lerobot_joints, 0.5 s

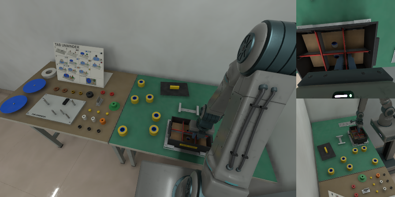R joints 8 26 0 144 1 10 -6, 356 -42 875, 0 0 -100, -6 -100 0, 14. Torso joints 563. Base. Camera 0 163 1570, 64 11 -76, 17 -99 0
{"j1.pos": 8.1, "j2.pos": 26.3, "j3.pos": -0.1, "j4.pos": 144.0, "j5.pos": 1.2, "j6.pos": 9.6, "j7.pos": -6.0, "grip.pos": 12, "t1.pos": 562.8, "forward.pos": 0.0, "left.pos": 0.0, "turn_left.pos": 0.0}

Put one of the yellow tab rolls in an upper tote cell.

{"j1.pos": 5.4, "j2.pos": 18.7, "j3.pos": -0.8, "j4.pos": 144.2, "j5.pos": 1.3, "j6.pos": 17.0, "j7.pos": -4.0, "grip.pos": 24, "t1.pos": 562.9, "forward.pos": 0.1, "left.pos": 0.0, "turn_left.pos": 0.0}
